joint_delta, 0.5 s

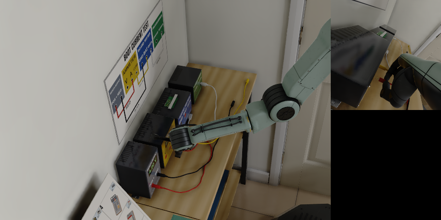R joints -38 26 54 -37 -91 126, 586 219 39, 19 3 -98, 15 -99 0, 0, tips 22 44 128, 25 66 132, 8 54 76, -14 52 68. Torso joints 814. Base. Camera -58 1184 1389, 42 -58 -70, -85 -51 -8

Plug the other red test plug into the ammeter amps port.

R505519469499514504500t504521488i505477482m500500500r500500500 B500500500
